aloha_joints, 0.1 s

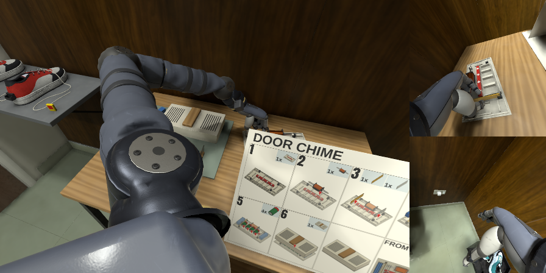R joints 93 38 -57 85 -117 97 -142, 631 -226 1122, 0 0 -100, 100 0 0, 96, tips 15 -12 123, 21 106 124, 4 106 125, -13 107 122, -28 104 102. L joints 76 96 -99 97 128 -32 -33, 441 485 820, 3 -28 -96, -98 19 -8, 6, tips 15 -32 124, 16 -62 125, 6 -43 68, -10 -41 60, -21 -40 54. Torso joints 617. Head 69 45. Camera 79 76 1331, 25 66 -71, 93 -36 0
[1.324, 1.681, -1.736, 1.687, 2.230, -0.557, -0.583, 0.06, 0.015, -0.032, 0.124, 0.016, -0.062, 0.125, 0.006, -0.043, 0.068, -0.010, -0.041, 0.060, -0.021, -0.040, 0.054, 1.621, 0.669, -1.003, 1.487, -2.042, 1.686, -2.484, 1.00, 0.015, -0.012, 0.123, 0.021, 0.106, 0.124, 0.004, 0.106, 0.125, -0.013, 0.107, 0.122, -0.028, 0.104, 0.102, 0.617, 1.203, 0.786]

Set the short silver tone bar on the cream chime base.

[1.332, 1.703, -1.691, 1.709, 2.184, -0.599, -0.525, 0.06, 0.015, -0.032, 0.124, 0.016, -0.061, 0.125, 0.006, -0.043, 0.070, -0.010, -0.041, 0.061, -0.021, -0.040, 0.056, 1.621, 0.670, -1.003, 1.488, -2.041, 1.686, -2.484, 1.00, 0.015, -0.012, 0.123, 0.021, 0.106, 0.124, 0.004, 0.106, 0.125, -0.013, 0.107, 0.122, -0.028, 0.104, 0.102, 0.618, 1.201, 0.786]
